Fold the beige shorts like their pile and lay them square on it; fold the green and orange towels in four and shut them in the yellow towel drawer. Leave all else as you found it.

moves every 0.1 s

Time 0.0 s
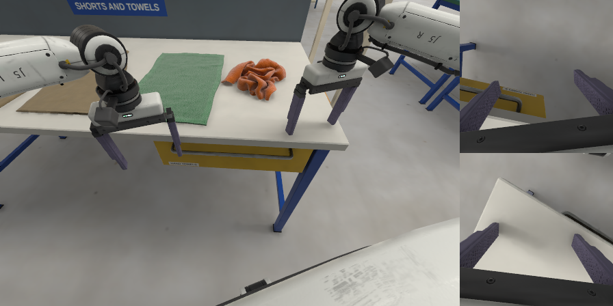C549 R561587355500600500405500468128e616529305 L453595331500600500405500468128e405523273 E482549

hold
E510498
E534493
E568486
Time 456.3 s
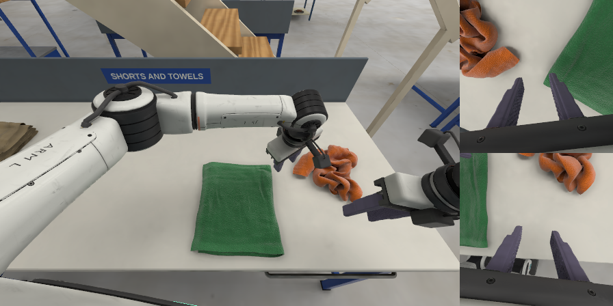C548 R580606301487597522598516485050e640527232 L546615345511595528416524451045e465544312 E509549

R513507512498517501500
R513507512497517502500
R514507512497518502500
R514508512497518501500
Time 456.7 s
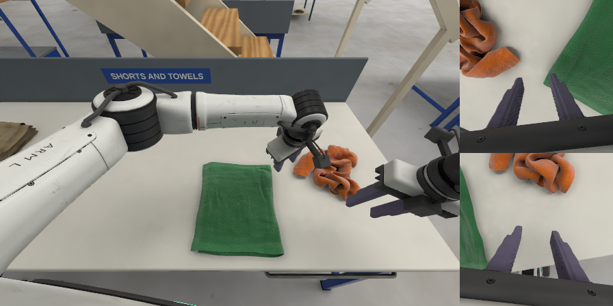C548 R586609306490597521590518459050e639527235 L546615345511595528416524451045e465544312 E509549

R514508513497518501500
R514508513497518501500e498496510
R514508512498518501497e497495510
R514507512498517501497e497498510
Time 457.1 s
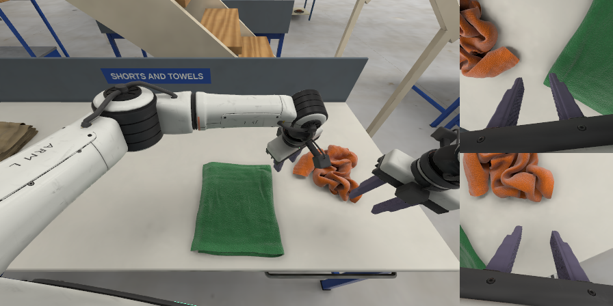C548 R592613312494598519575517436050e638526240 L546615345511595528416524451045e465544312 E509549

R513507512497517501500
R513507511497516501497
R512507511498516501500
R511506510498515501497
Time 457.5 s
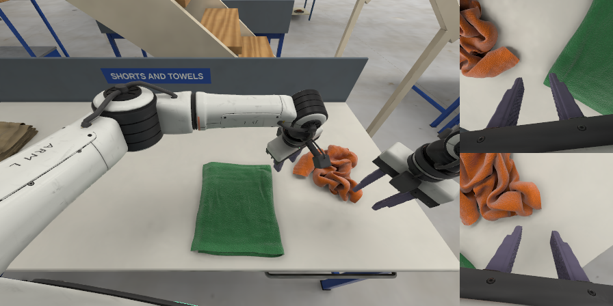C548 R598616317497599516556515419050e637526245 L546615345511595528416524451045e465544312 E509549

R510506510498514501500
R510506509498513501500
R509506508498512501500
R509505508498511501500
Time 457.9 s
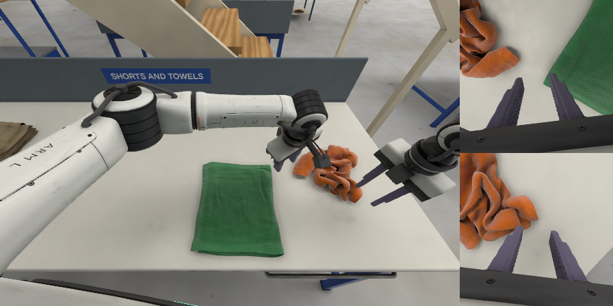C548 R602618321498599513538512408047e635526249 L546615345511595528416524451045e465544312 E509549

R508504507498511501500
R508504507499510501500
R508504507499510500500
R507504506499509500500
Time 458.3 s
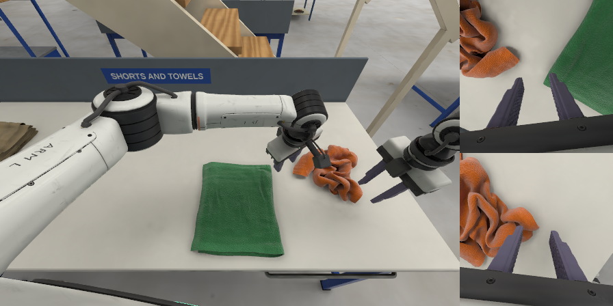C548 R605620324498599510523511403047e634527252 L546615345511595528416524451045e465544312 E509549

R505503505499508501500
R503502503499505501500
hold
hold
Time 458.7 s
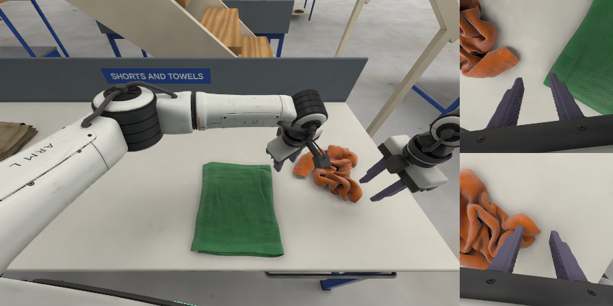C548 R607621325498600509515509402047e633527253 L546615345511595528416524451045e465544312 E509549

R500500500
R500501500
R500506501500501500500e498498504
R500512501500502500500
R499517501500502500500
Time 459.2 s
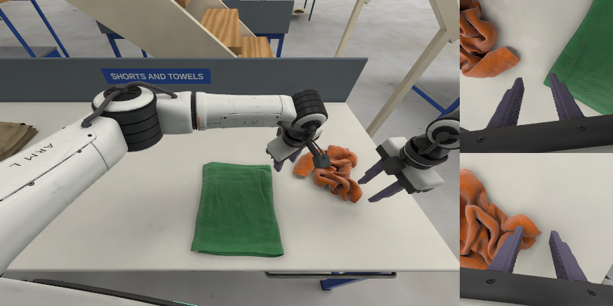C548 R607624326498600509514509401047e633527255 L546615345511595528416524451045e465544312 E509549

R499522500500503500500
R498523501500503500500
R498522501500503500500
R499519501
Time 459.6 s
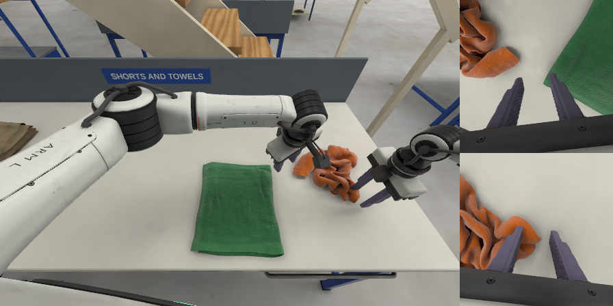C548 R606634326499600509510509401047e631531258 L546615345511595528416524451045e465544312 E509549

R499515500501502500500
R499508501
R500503500
hold
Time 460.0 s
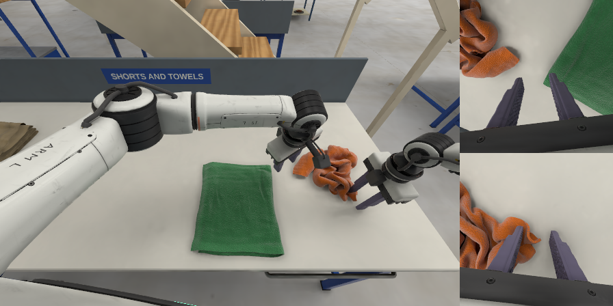C548 R606637326499599510508510401047e631533259 L546615345511595529416524451045e465544312 E509549

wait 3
R501503500
hold
R500503499499500499500
hold
hold
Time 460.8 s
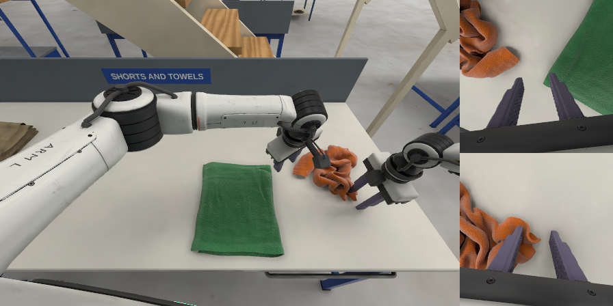C548 R606637326499599510508510401047e631533259 L546615345511595529416524451045e465544312 E509549

hold
R501503499499500500495
hold
hold
hold
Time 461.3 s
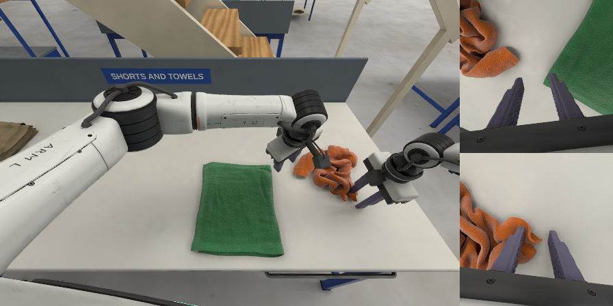C548 R606637327499599511508511401042e631533259 L546615345511595528416524451045e465544312 E509549

R501504498498500500494
hold
hold
hold
R501504498499500499494
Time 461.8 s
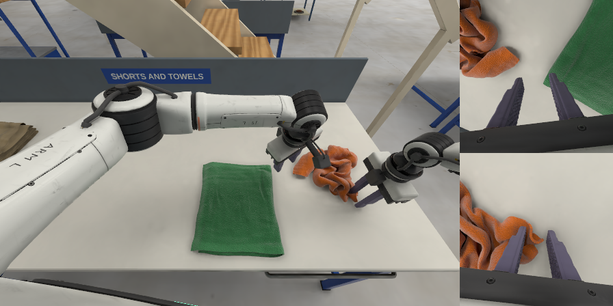C548 R606637327499599510508510401036e631533259 L546615345511595529416524451045e465544312 E509549

hold
R501504497498500500497
hold
R501504497498500500495
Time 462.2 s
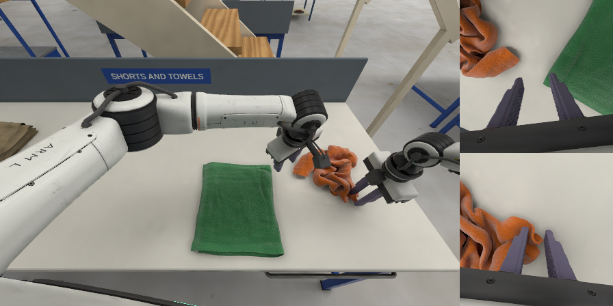C548 R606637327499599511508511401028e631533259 L546615345511595528416524451045e465544312 E509549

hold
hold
hold
R501504497499500499494
hold
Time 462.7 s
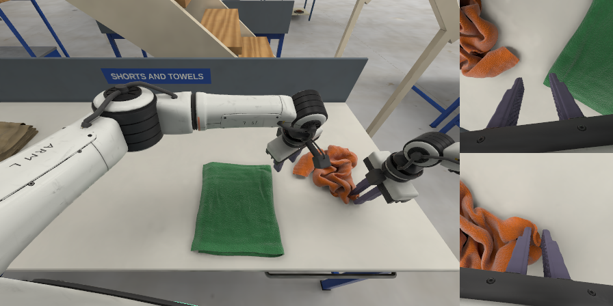C548 R606637327499599511508511401019e631533259 L546615345511595528416524451045e465544312 E509549

hold
hold
R501504496498499500493
hold
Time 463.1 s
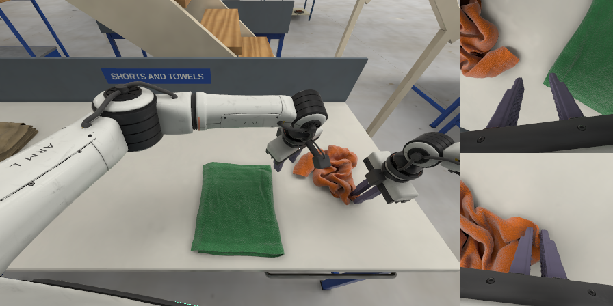C548 R606637327499599511508511401013e631533259 L546615345511595528416524451045e465544312 E509549

hold
hold
R501504497498500499494
R501504497498500499494
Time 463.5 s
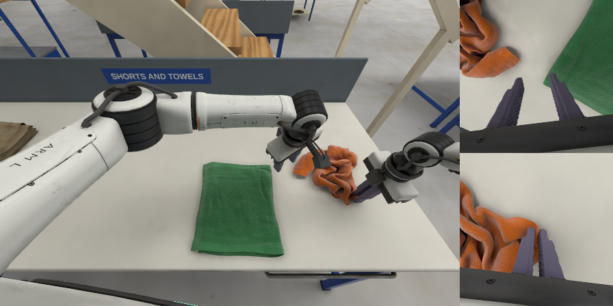C548 R606637327499599510509510401008e631533259 L546615345511595528416524451045e465544312 E509549

hold
R500504497499500500500
hold
hold
hold
R500503498
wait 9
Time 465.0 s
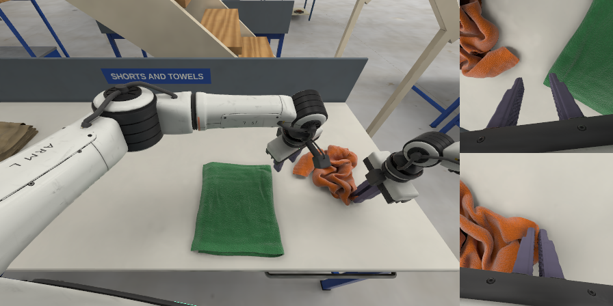C548 R606637327499599510509510401008e631533259 L546615345511595528416524451045e465544312 E509549

hold
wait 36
R500493498 L500500500
R500483498 L500499500
R500477499 L500497500
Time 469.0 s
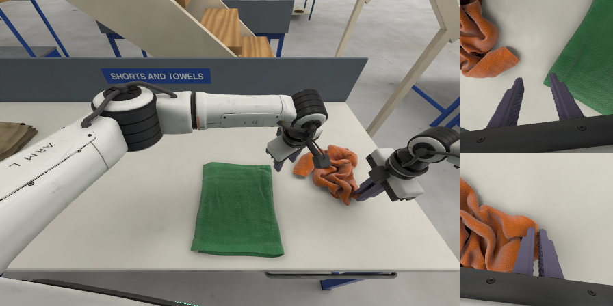C548 R606632326499600510509510401008e631531258 L546614344511595528416524451045e465544312 E509549

R500475500 L500497500499500500500
R501475500499499499500 L500497499497499499500
R500475501499497497500 L501497499494498498500
R499475503499496495500 L500497499491497498500
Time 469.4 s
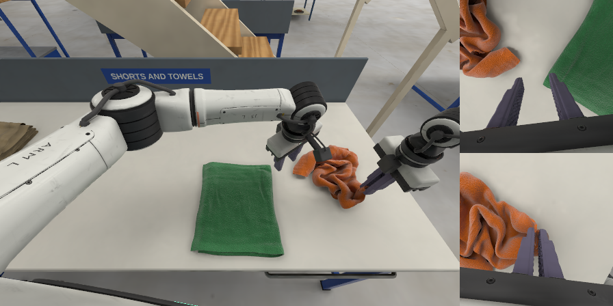C548 R606621326502600509512509401008e632527256 L546613344512597523418522448045e465544312 E509549

R499474504499495495500 L499496498489496498503
R498473505499494494500 L498494498487496497500
R497472506499494494500 L498493498487496497500
R495471508499494493500e491484511 L497492499486495497500
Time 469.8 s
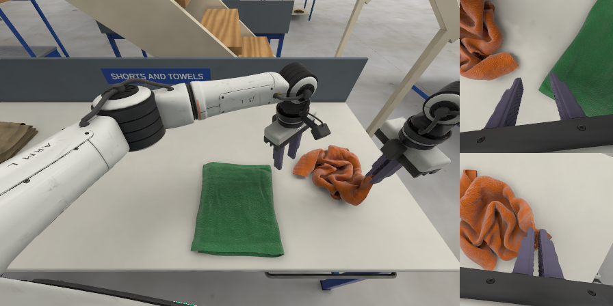C548 R605609329510599508521506402008e631523258 L546610343515599505422515439048e466544312 E509549

R494470509498494493500e489481512 L497491498485495496500
R494468508498493492500 L497490498485495496500
R495466507498493492500 L497489498485494496500
R495464504499492492500 L498488497485494495500
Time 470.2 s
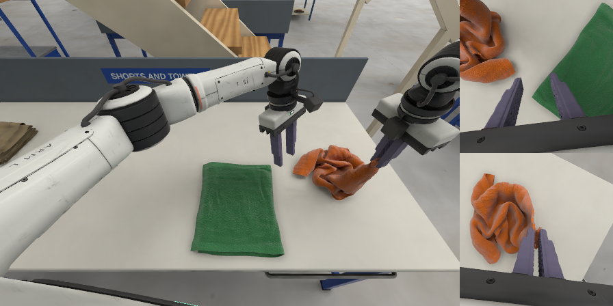C548 R602595332521597508531501405008e626515263 L544605342522596483428505430048e467544311 E509549

R496461502501491492500 L498488496486493494503
R495458500503490491500 L499487496489492492500
R494455499505490491500 L499486496492490490505
R492453499506490491500e495477491 L498486495493489489500
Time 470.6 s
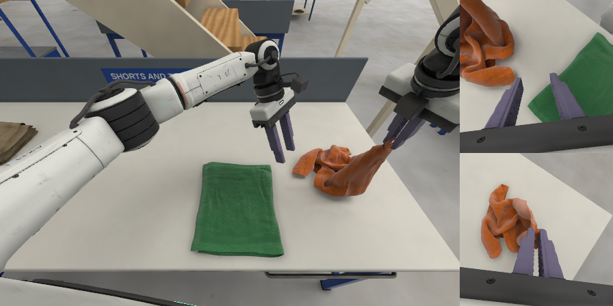C548 R600576332532593518545502411008e624507261 L544599341538589473438502421053e462546312 E509549

R491452498505489491500 L497485495492489489500
R490452498505489490500 L498485494492490489500
R490452498506489490500 L498485494493490488500
R490451498506489491500 L497485494493489488500
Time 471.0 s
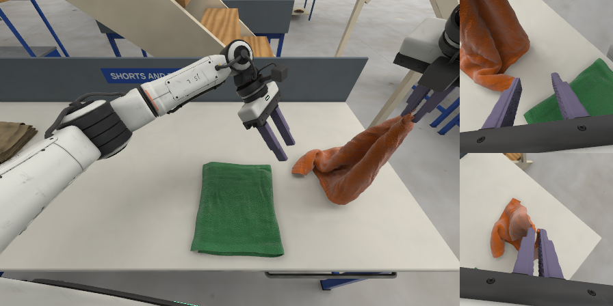C548 R596554331540586532559502420007e622498257 L543593338557577472452503412053e447552313 E509549

R490451498505490491500 L497484494493489489500
R491454498505490491500e492480490 L498484494493490490503
R492456498506490491500 L498485494493491489500
R493458498507490492500 L498485495494491487500
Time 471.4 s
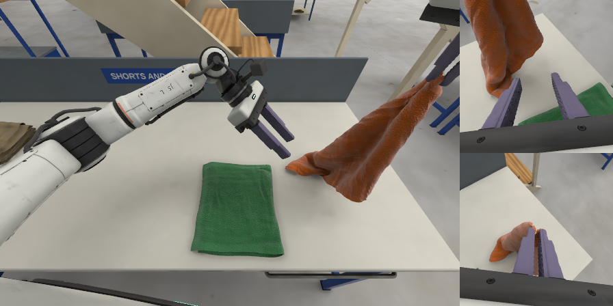C548 R592534330545577546571500430007e619490252 L542586336573564474467500406056e435559311 E509549

R494459499508489494500 L498486495496491486504
R495461499508489495500 L499486496497492486500
R495463498509490494500 L499486495498493486500
R495466498509491494500e503495484 L498487495498493486500
